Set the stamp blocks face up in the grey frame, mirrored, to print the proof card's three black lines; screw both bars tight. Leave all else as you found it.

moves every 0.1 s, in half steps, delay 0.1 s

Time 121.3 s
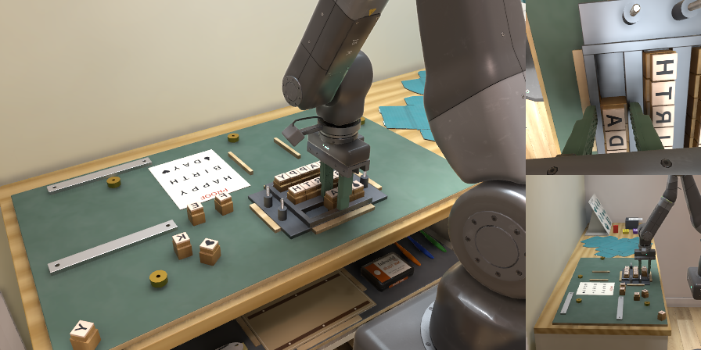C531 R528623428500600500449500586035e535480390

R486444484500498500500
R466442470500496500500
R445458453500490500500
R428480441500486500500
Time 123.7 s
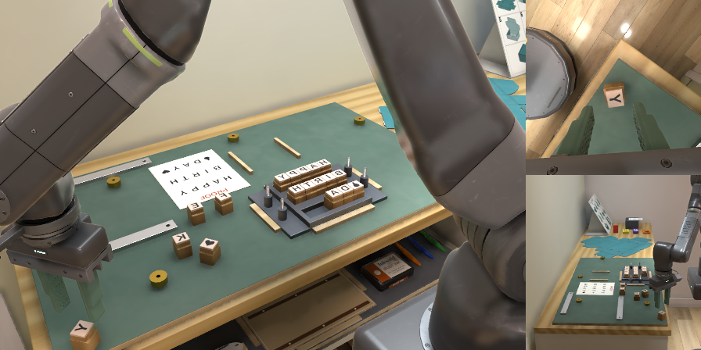C531 R437613358501600500406500534042e501488345

R503498501
hold
hold
hold
R504498503
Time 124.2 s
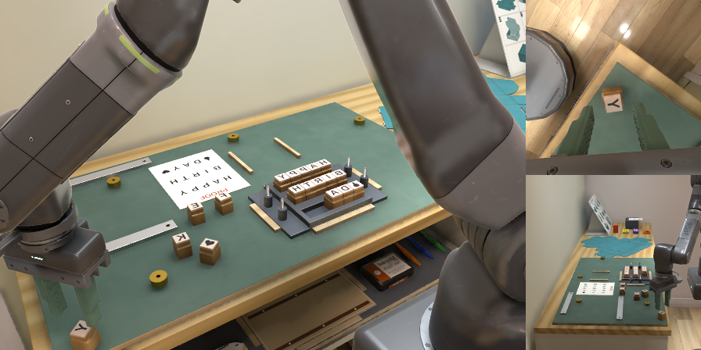C531 R437614357500600500406500533042e500489344

hold
hold
hold
R501512502500496500500
R501526502500490500500
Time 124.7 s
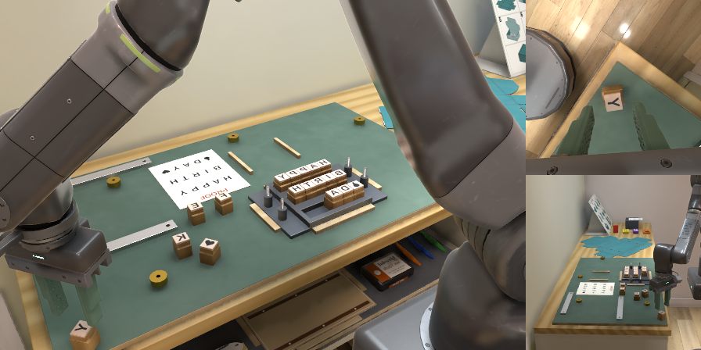C531 R437614357500600500406500534042e500488345

R503534501500490500500
R503536501500492500500
R503532501
R502524499500500500460
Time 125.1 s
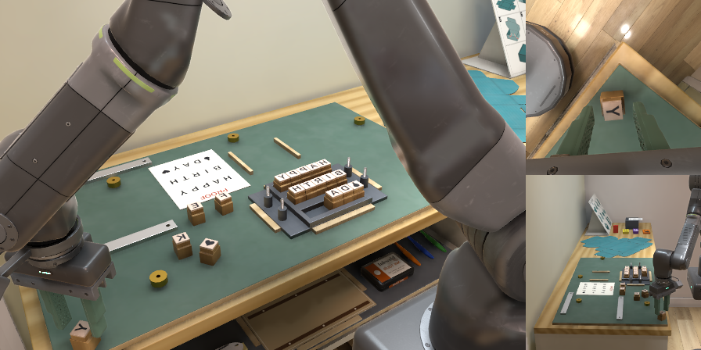C531 R437621358500600500404500527042e496492344

R502512499500500500460
R503506501500500500460
R503502501
R502500499498500501462
